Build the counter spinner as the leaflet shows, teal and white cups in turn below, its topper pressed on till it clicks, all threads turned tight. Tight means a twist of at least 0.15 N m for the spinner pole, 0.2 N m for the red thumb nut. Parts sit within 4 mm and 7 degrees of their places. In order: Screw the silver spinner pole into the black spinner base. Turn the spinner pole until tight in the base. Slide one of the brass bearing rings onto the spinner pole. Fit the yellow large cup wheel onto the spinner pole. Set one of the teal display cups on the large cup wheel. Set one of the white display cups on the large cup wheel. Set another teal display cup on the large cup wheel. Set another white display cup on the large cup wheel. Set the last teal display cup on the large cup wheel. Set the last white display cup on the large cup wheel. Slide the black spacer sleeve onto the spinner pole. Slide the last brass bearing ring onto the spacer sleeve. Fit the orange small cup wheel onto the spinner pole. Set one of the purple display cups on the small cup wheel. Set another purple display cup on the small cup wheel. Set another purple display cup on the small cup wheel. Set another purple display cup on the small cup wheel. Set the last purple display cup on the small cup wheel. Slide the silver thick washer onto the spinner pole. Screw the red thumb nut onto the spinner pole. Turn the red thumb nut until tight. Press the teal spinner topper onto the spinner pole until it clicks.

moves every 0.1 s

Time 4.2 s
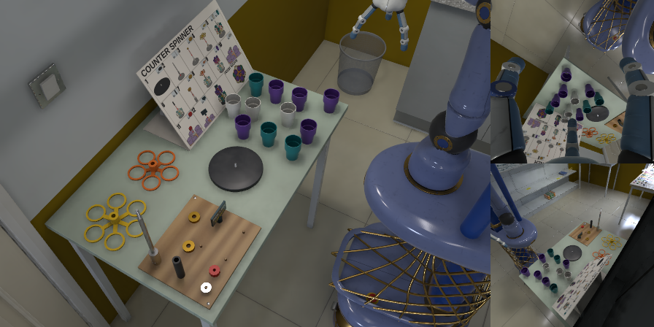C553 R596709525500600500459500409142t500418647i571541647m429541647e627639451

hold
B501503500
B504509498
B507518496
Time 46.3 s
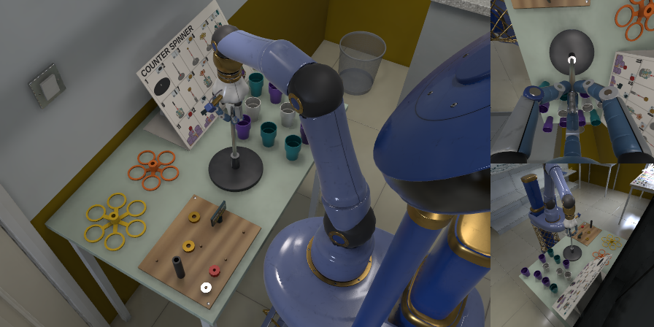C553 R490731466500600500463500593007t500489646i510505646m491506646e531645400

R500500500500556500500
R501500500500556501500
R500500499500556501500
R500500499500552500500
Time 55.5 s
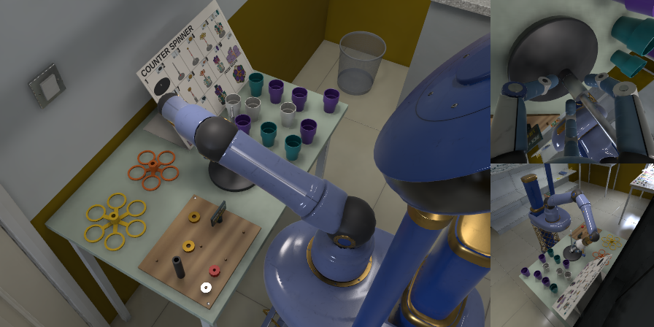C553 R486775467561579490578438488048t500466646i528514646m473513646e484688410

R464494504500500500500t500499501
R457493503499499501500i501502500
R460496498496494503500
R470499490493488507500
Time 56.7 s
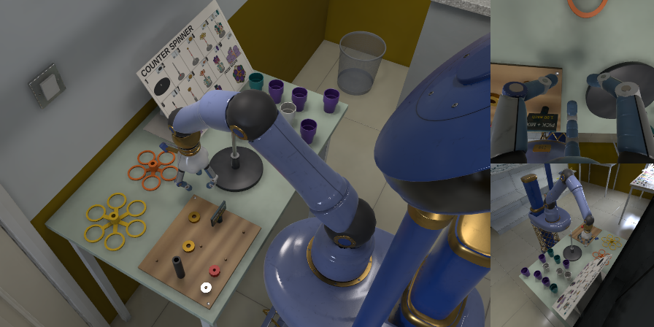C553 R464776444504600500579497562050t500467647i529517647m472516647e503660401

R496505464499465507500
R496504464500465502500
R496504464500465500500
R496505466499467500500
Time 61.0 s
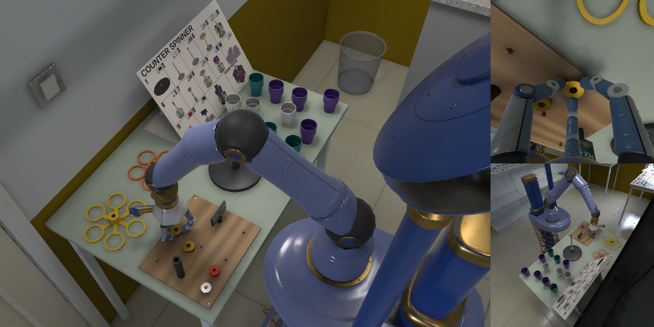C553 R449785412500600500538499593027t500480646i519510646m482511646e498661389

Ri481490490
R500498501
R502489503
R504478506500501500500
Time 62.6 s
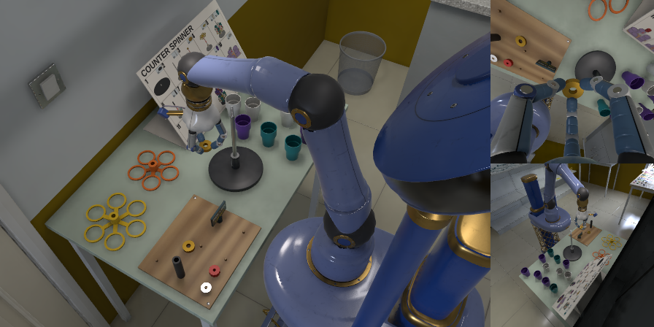C553 R474729445500600500554500584027t500480646i518511646m481511646e531643392

R524462533500505500500
R525465535500504499500
R526471536500504499500i483491491m519490490
R526476535501504499500
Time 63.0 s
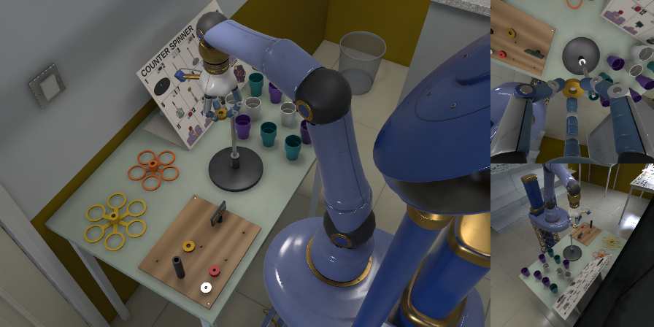C553 R485716459499600499559501581027t500480646i518511646m481511646e534643395

R522483528501503499500
R515488520500502500500
R508494510500501500500
hold
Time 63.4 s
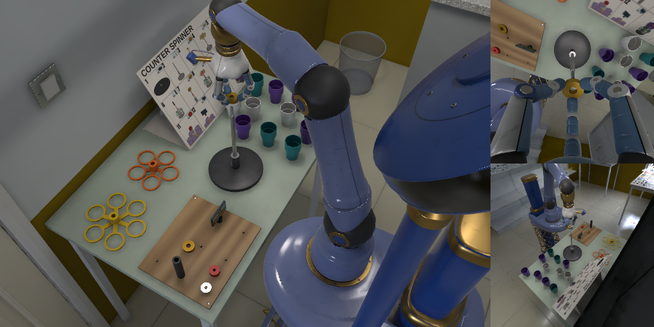C553 R490711467500600500561501579026t500480646i519511646m481511646e534643398

R500500500
hold
hold
hold
R499509500
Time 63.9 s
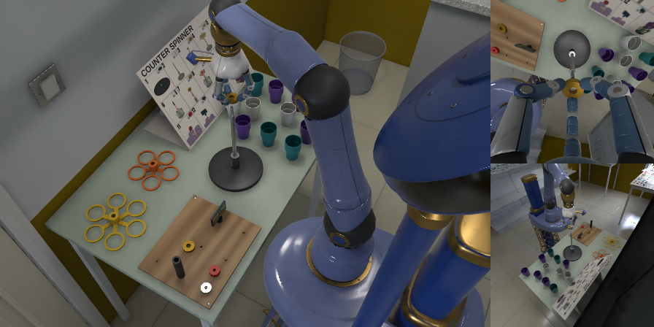C553 R490711466500600500561500579026t500480646i519511646m481511646e533643398

R499519499
R499524499
R500523500
R500522500
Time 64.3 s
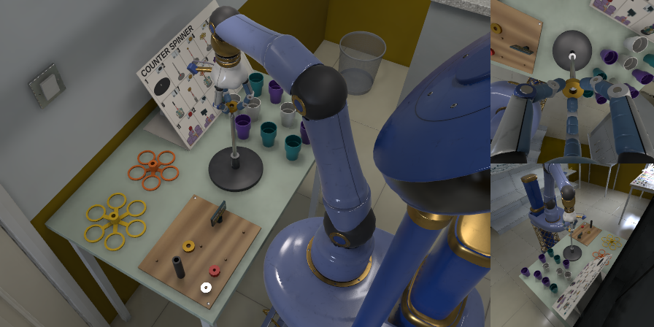C553 R490720466500600500561500579026t500480646i519511646m481511646e532644398

R500520500
R500514500
R500508500
R500504500
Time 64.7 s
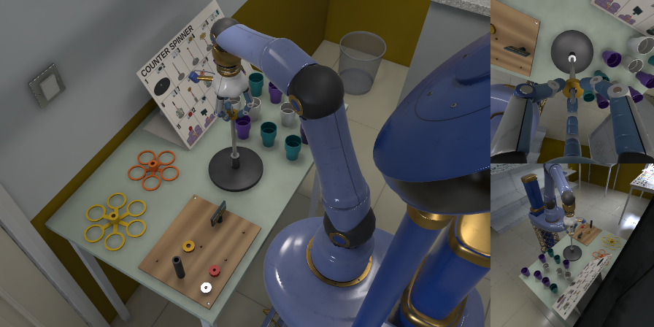C553 R490727466500600500561500579026t500480646i519511646m481511646e531644399

Ri482492492
hold
hold
R500506500t500512495i484493493m516490492
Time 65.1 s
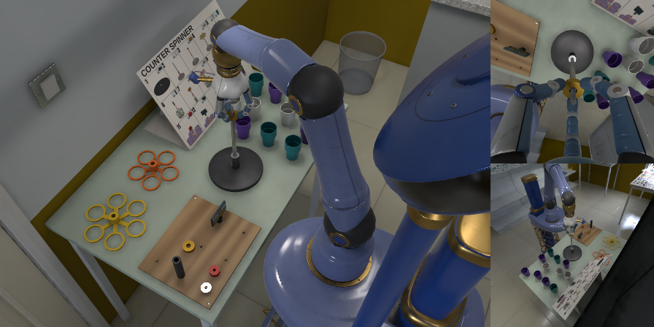C553 R490727466500600500561500579027t500480646i519511646m481511646e531644399

R500512500t500511495i485494493m515491492
R500510500t500510496i486495494m514492493
Rt500509496i487495494m513492493
Ri488495495m513492494
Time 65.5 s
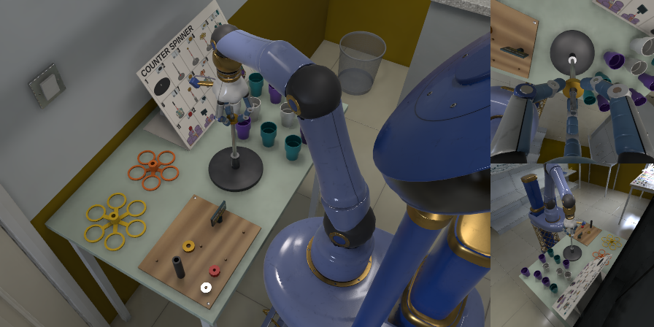C553 R490731466500600500561500579027t500480646i519512646m481511646e530645400

Rt500508496m512493494
Rt500497499i489495495
Ri493497497m508496497
Rt500497499
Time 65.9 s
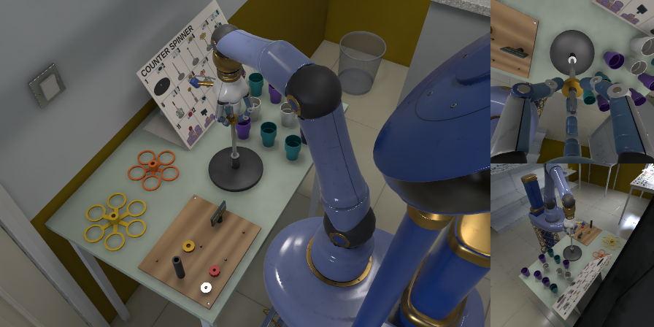C553 R490731466500600500561500579029t500476646i519511646m481510646e530645400

Rt500497499m508498497
Rt500497499
Rt500495500
Rt500493501i494499498m508499497
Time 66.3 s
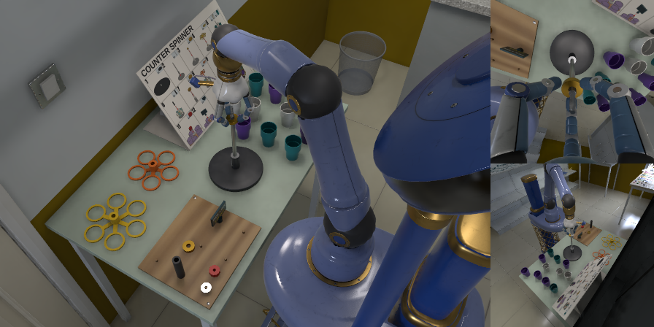C553 R490731466500600500561500579031t500473645i519511646m481509646e530645400

hold
hold
hold
R499502499506500495500
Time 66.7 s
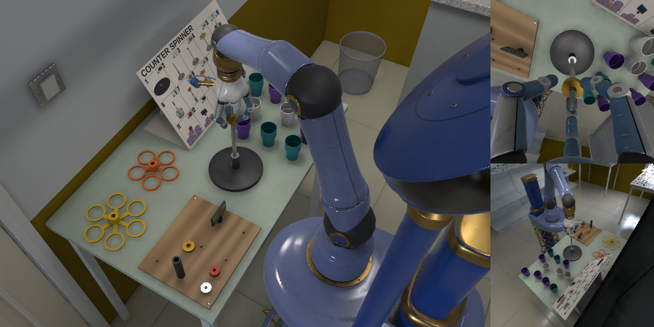C553 R490731466500600500561500579035t500467646i519511646m481510646e530645400

R499505498512500491500
R498507497515500489500
R498508498515501488500
R498509498515501488500
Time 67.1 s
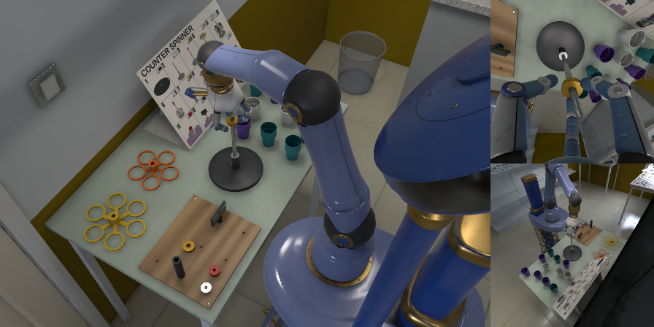C553 R490733466514597518560477577035t500467646i519511646m481510645e529644395

R498511498516500488500
R498513498516500488500
R498517498515500489500
R498525499510500493500
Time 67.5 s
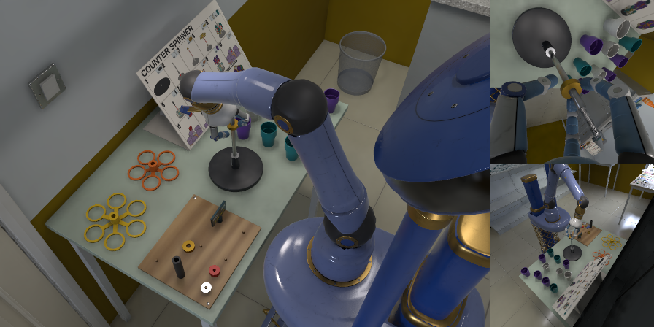C553 R490738466530587538554451569035t500467646i519512646m482511645e522646391

R498533499
R499538499501500499500
R499539499
R499539499
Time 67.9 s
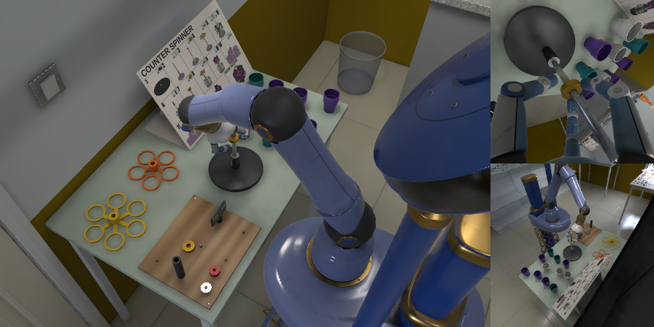C553 R490753466533585541553447567036t500467646i519512646m481512646e513651392

R499538500500499500500
R499534500
R499528499
R500520499
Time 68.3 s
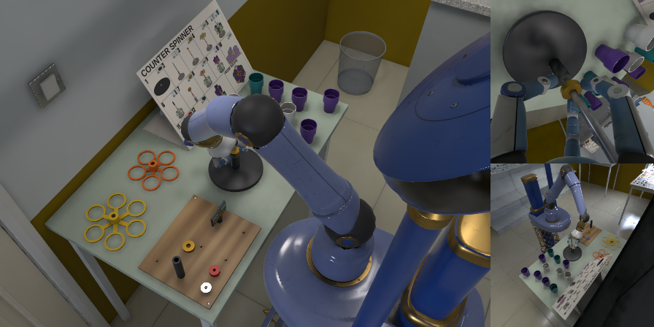C553 R490767466533585542552447567036t500467646i518512646m481512646e505657394

R500514499
hold
R499503500
hold
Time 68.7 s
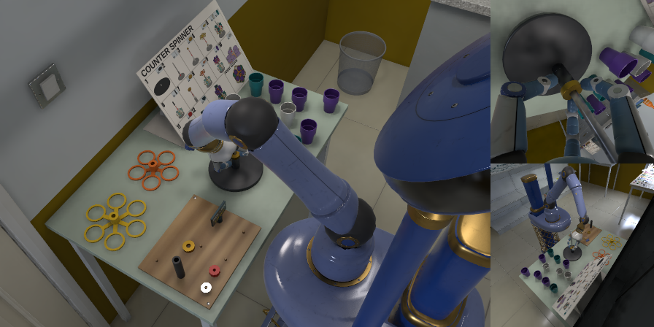C553 R490770466533585542552447567036t500467646i518512646m481512646e503658394

hold
Rt500494501i496498499m506497498
Rt500498500i499499499m502499499
Rt500501500i501500500m499500500
Rt500502500i501501500m499501500
R500499500t500500499i502501500m499501500
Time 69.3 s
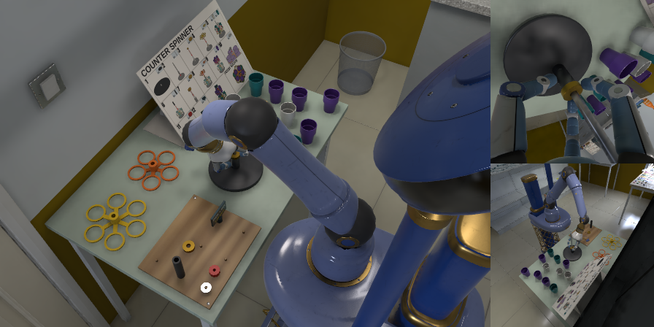C553 R489771466532585542552447567039t500466646i519513646m479513646e503658394

R501491500t500500499
R500483499t500502500
R496482494t500503501i503501500m497501500
R491486488t500503501i506503500m495502500
